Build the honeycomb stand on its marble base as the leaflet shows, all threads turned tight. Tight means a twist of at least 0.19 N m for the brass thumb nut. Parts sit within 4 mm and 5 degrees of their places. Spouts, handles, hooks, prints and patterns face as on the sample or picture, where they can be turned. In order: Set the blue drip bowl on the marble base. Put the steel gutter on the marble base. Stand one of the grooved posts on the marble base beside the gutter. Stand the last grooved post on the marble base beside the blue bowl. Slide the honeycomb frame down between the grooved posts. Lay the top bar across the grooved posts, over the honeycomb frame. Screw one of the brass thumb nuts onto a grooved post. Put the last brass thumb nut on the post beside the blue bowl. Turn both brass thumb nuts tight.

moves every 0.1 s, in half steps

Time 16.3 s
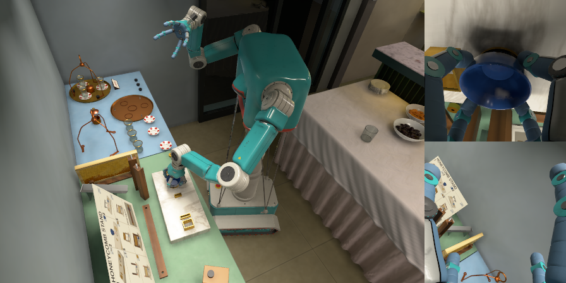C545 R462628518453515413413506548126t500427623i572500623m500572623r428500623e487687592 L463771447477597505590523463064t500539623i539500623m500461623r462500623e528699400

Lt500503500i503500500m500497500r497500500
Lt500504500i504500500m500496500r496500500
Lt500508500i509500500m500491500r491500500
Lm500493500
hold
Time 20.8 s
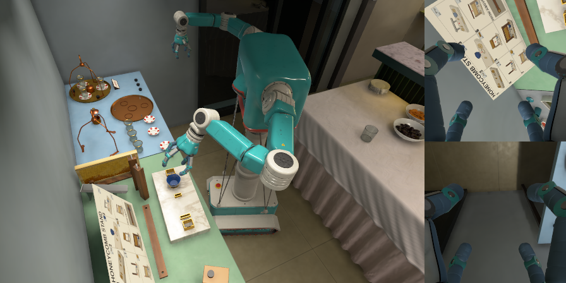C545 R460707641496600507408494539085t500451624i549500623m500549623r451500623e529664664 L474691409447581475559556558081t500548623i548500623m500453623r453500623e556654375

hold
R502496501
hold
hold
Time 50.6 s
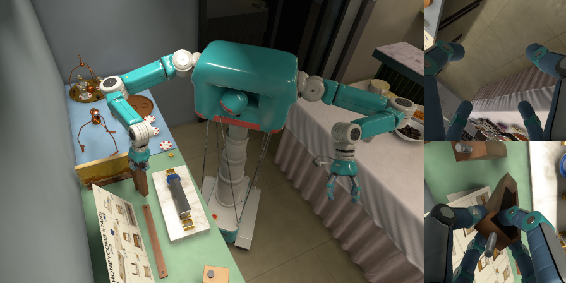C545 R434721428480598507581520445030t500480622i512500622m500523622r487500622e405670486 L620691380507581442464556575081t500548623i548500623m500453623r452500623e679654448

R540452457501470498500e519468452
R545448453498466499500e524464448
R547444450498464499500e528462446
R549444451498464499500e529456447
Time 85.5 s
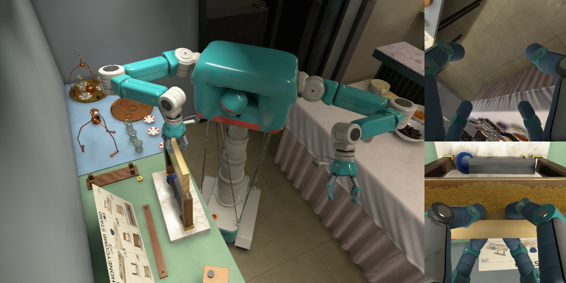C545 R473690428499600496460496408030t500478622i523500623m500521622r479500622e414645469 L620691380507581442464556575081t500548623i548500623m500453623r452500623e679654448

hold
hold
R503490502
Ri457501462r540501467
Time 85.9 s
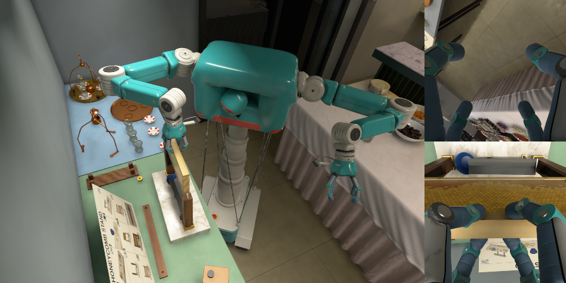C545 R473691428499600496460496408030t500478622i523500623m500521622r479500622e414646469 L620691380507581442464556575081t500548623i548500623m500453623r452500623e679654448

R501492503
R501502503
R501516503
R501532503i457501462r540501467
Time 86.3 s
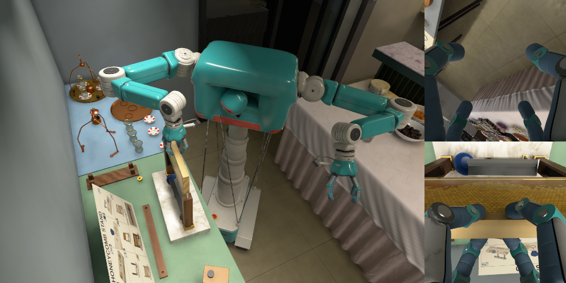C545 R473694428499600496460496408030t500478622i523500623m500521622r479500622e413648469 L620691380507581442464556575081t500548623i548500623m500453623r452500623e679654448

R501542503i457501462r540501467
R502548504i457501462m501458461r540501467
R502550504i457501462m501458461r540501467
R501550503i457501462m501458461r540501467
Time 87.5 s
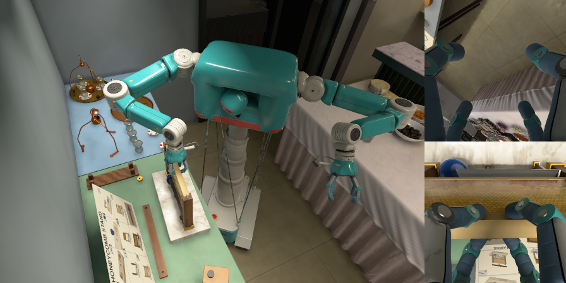C545 R473724428499600496460496408030t500478622i523500623m500521622r479500622e414664470 L620691380507581442464556575081t500548623i548500623m500453623r452500623e679654448

Ri457501462m501458461r540501467
Ri457501462m501458461r540502467
R501490503i457501462m501458461r540502467
R501496503t500521489i463501474m501464473r533501477
Rt500508497i485501494m500486494r513501495
R501496503t500499500i501500500m500501500r499500500
Rt500498500i502500500m500502500r498500500
Rt500497500i503500500m500503500r497500500
Rt500497500i504500500m500503500r497500500
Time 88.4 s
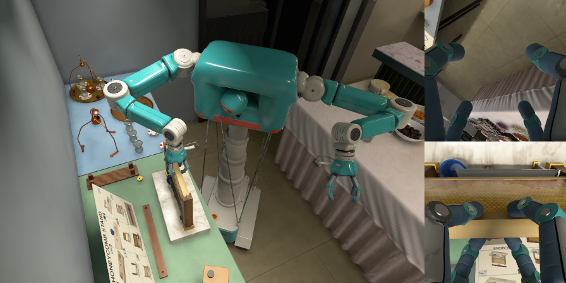C545 R473723428499600496460496408037t500474623i526500623m500524623r476500623e414665470 L621691380507581442464556575081t500548623i548500623m500453623r452500623e679654448

Rt500492500i507500500m500509500r491500500
Rt500492500i507500500m500510500r490500500
Rt500496500i504500500m500507500r493500500
Rm500503500r497500500
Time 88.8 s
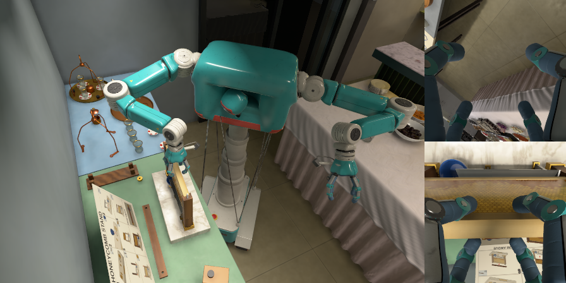C545 R473724428499600496460496408052t500468623i532500623m500533623r467500623e414665470 L621691380507581442464556575081t500548623i548500623m500453623r452500623e679654448

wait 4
R500498500
hold
hold
hold
R499482502
R497466501t500495500i505500500m500505500r495500500
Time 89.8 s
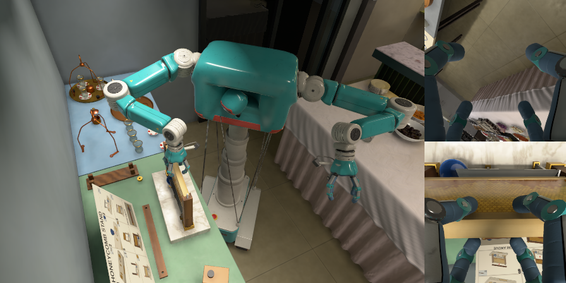C545 R473723428499600496460496408052t500468623i532500623m500533623r467500623e414664470 L621691380507581442464556575081t500548623i548500623m500453623r452500623e679654448

R490452493t500493500i508500500m500507500r493500500
R478456482502500501500i507500500
R456494465e493486507
R439536448501500498500
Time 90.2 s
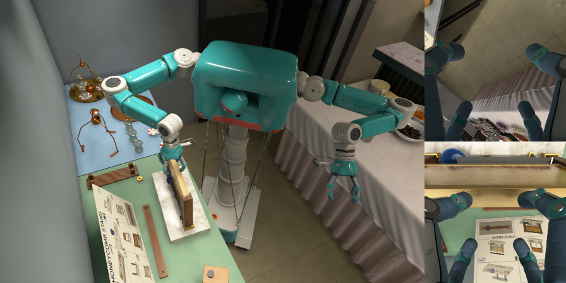C545 R468716423499600497460497408065t500461623i539500623m500539623r461500623e412660471 L621691380507581442464556574081t500548623i548500623m500453623r452500623e679654448

R428548435
R427542430503498499500
R431548430
R440562436
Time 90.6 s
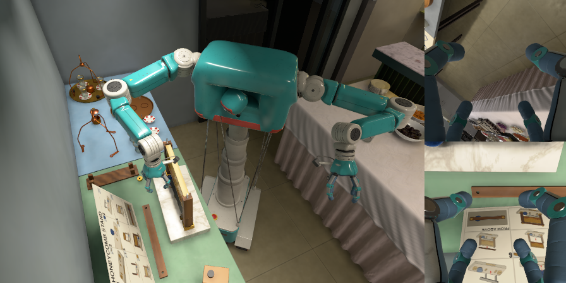C545 R453727409500600499461499408065t500461623i539500623m500539623r461500623e414664470 L621691380507581442464556575081t500548623i548500623m500453623r452500623e679654448

R451578444500500500500
R463588455
R476598468
R485604480
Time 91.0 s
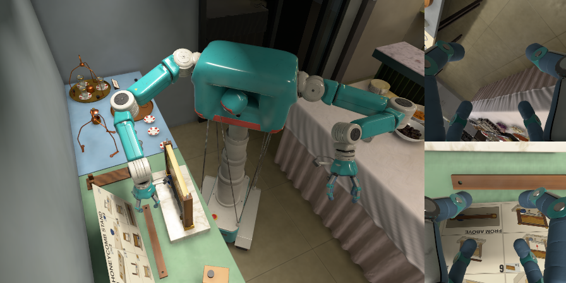C545 R444746398500600500461500408065t500461623i539500623m500539623r461500623e421674465 L621691380507581442464556575081t500548623i548500623m500453623r452500623e679654448

R494596491e536546486
R498582499
R499560502
R501540503
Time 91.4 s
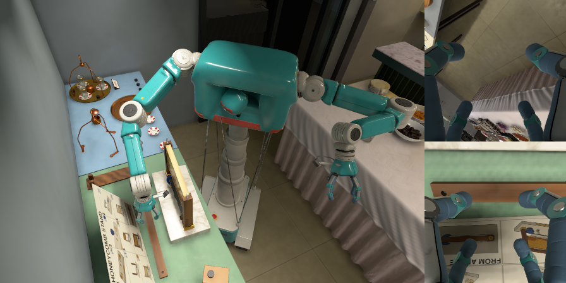C545 R443765397500600499461499408065t500461623i539500623m500539623r461500623e428683463 L621691380507581442464556575081t500548623i548500623m500453623r452500623e679654448

R500518500
hold
hold
hold
hold
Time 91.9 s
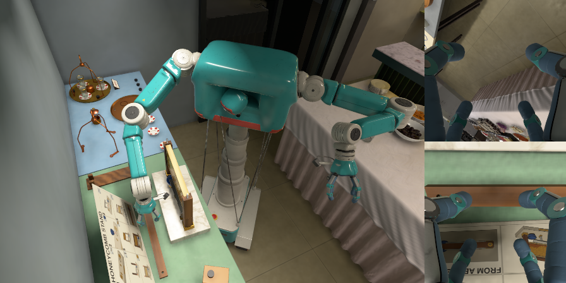C545 R443767397500600499461499408065t500461623i539500623m500539623r461500623e429685463 L621691380507581442464556575081t500548623i548500623m500453623r452500623e679654448

R501508503
R501522503
R502538501
R501548498
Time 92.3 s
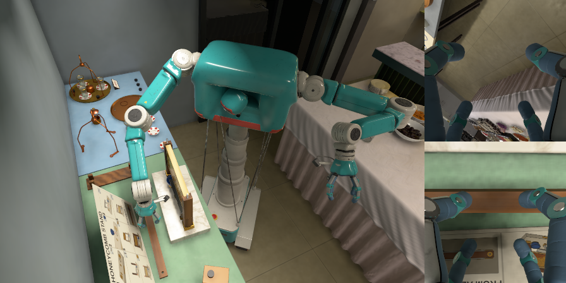C545 R443774397500600499461499408065t500461623i539500623m500539623r461500623e432688463 L620691380507581442464556575081t500548623i548500623m500453623r452500623e679654448

R500554500
R500550500
R500536500
R501524503
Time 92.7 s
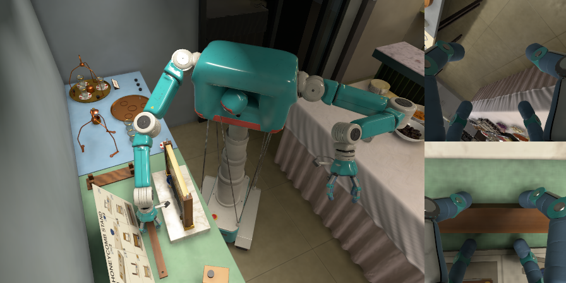C545 R443783397500600499461499408065t500461623i539500623m500539623r461500623e441694461 L621691380507581442464556575081t500548623i548500623m500453623r452500623e679654448

R499512502
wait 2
Rt500503500i496500500m500496500r504500500
Rt500504500i495500500m500495500r505500500
Rm500495500
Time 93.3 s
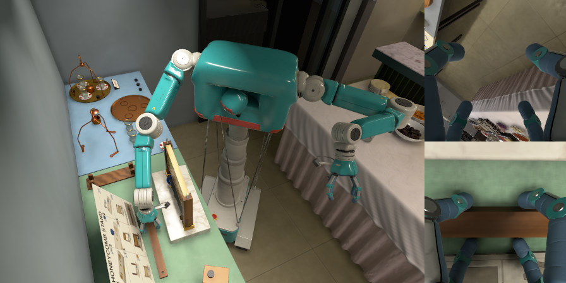C545 R443785397500600499461499408061t500463623i537500623m500537623r463500623e443695460 L621691380507581442464556575081t500548623i548500623m500453623r452500623e679654448

Rt500504500i495500500m500495500r505500500
Rt500504500i495500500m500495500r505500500
Rt500504500i495500500m500495500
Rt500504500i495500500m500495500r504500500
Rt500504500i495500500m500495500r504500500
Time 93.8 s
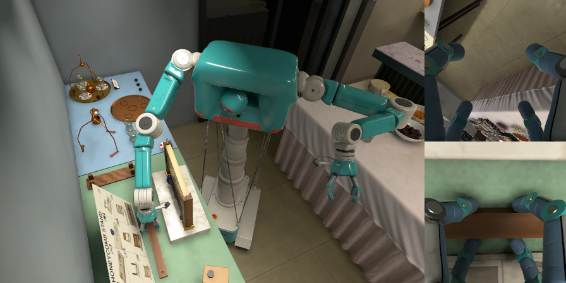C545 R443785397500600499461499408048t500469623i531500623m500530623r469500623e443695460 L621691380507581442464556575081t500548623i548500623m500453623r452500623e679654448

Rt500504500i500500499m500499500r500500501
Rt500509498i485500495m500485495r514500496
Rt500519492i471500486m500471485r529500486
Rt500526486i461500477m500461476r539500476
R502496501i463500479m500463478r537500478
Rr536500479
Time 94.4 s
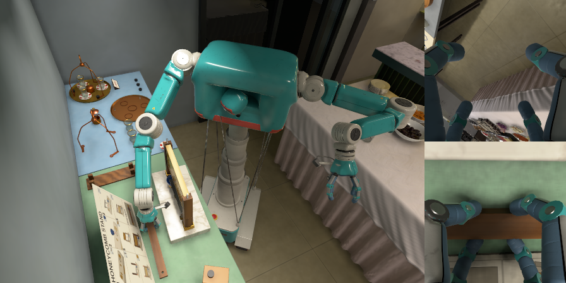C545 R443785397500600499461499408042t500472622i528500622m500528622r472500622e443695460 L621691380507581442464556575081t500548623i548500623m500453623r452500623e679654448

Rt500524488
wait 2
R502486501
R502474501
R499462502
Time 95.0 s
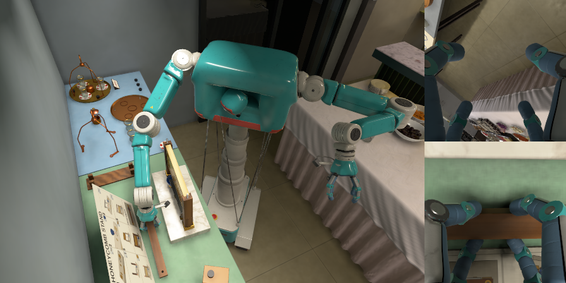C545 R443782397500600499461499408042t500472622i528500622m500528622r472500622e440694461 L621691380507581442464556575081t500548623i548500623m500453623r452500623e679654448

R501456503
R502460501
R500470500
R500482500
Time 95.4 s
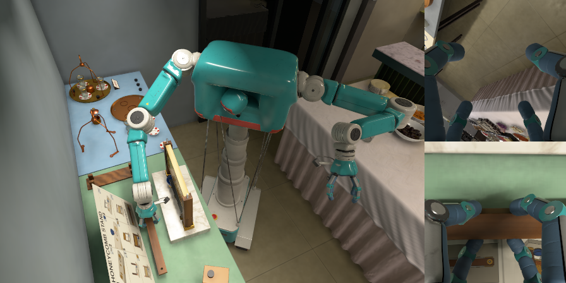C545 R443775397500600499461499408042t500472622i528500622m500528622r472500622e434690462 L621691380507581442464556575081t500548623i548500623m500453623r452500623e679654448

hold
hold
hold
R501482503e487486501
R501462506
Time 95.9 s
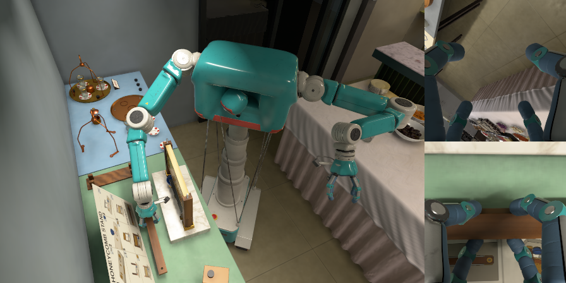C545 R443774397500600499461499408042t500472622i528500622m500528622r472500622e433689462 L621691380507581442464556575081t500548623i548500623m500453623r452500623e679654448

R500438510
R501422516
R501402516
R503394517
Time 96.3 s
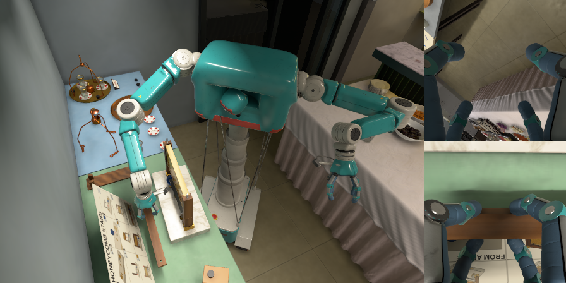C545 R443758400499600499461499408042t500472622i528500622m500528622r472500622e423680466 L620691380507581442464556575081t500548623i548500623m500453623r452500623e679654448

R502388518e457438516
R502388518e464436514
R502388521499502497500
R507390525
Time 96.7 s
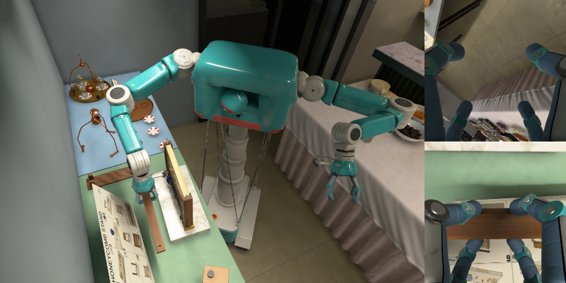C545 R444735403500600499460499408042t500472622i528500622m500528622r472500622e415667469 L621691380507581442464556575081t500548623i548500623m500453623r452500623e679654448

R514396536
R522404549
R533416562
R542430573500502500500i464501479r536501478
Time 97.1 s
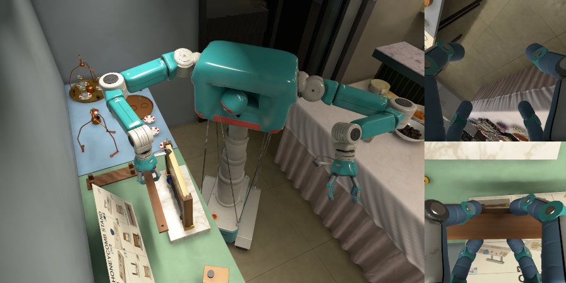C545 R448714413500600498460499408042t500472622i528500622m500528622r472500622e409657475 L621691380507581442464556575081t500548623i548500623m500453623r452500623e679654448

R549446583i464501479r536501478e478464531
R553458588i464501479r536501478e483470527
R555466592i464501480r536501479
R555472589i464501480r536501479
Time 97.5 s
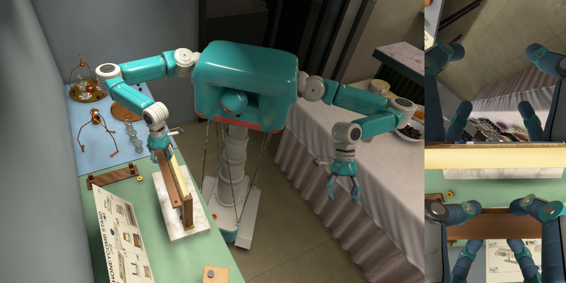C545 R459705432500600498459498409042t500472622i528500622m500528622r472500622e405651481 L621691380507581442464556574081t500548623i548500623m500453623r452500623e679654448

R545500575i464501480r536501479
R534522553i464501479r536501478
R518534530i464502479r536501478
R506530512i464502480r536502479
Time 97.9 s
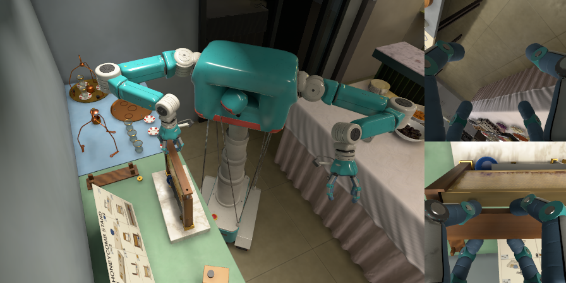C545 R467708444500600499459499409042t500472622i528500622m500528622r472500622e405653482 L621691380507581442464556575081t500548623i548500623m500453623r452500623e679654448

R501518503i464502480r536502478
R500504500i464502480r536502478
R500498500498502499500i464502480r536502478
Ri464502480r536502478
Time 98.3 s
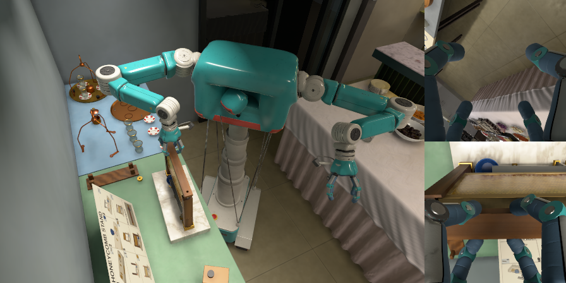C545 R467711444501600499459499409042t500472622i528500622m500528622r472500622e405655483 L621691380507581442464556575081t500548623i548500623m500453623r452500623e679654448

Ri464502480r536502478
Ri464502480r536502478
R502498501i464502480r536502478
R500500500i464502480r536502478
R500502500i464502480r536502478
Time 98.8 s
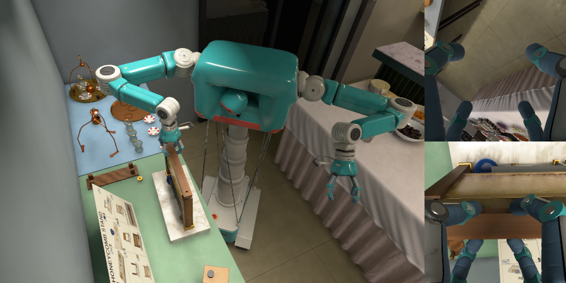C545 R467712444501600498458499409042t500472622i528500622m500528622r472500622e405655483 L621691380507581442464556575081t500548623i548500623m500453623r452500623e679654448

R499502502i464502480r536502478
R501502503i464502480r536502478
R502504501i464502480r536502478
R502510501i464502480r536502478
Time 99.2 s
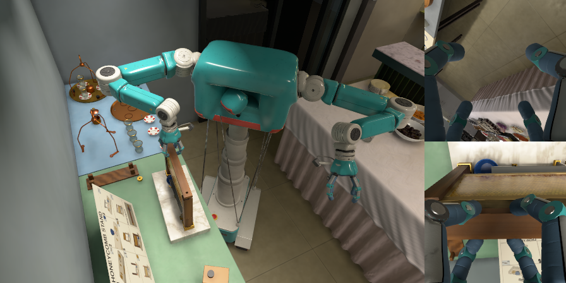C545 R467713444501600498459499409042t500472622i528500622m500528622r472500622e405656483 L621691380507581442464556575081t500548623i548500623m500453623r452500623e679654448

R500512500i464502480r536502478
Ri464502480r536502478
R501500503i464502480r536502478
Ri464502480r536502478
Ri464502480r536502478
